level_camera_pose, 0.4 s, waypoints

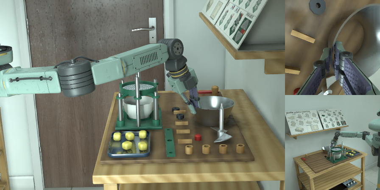R 168 514 1528, 36 91 20, 80 -41 44, 6. Base. Camera 589, -1 29 96, 100 3 0
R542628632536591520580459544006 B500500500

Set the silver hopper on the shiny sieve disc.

R522600636541589519578455543001
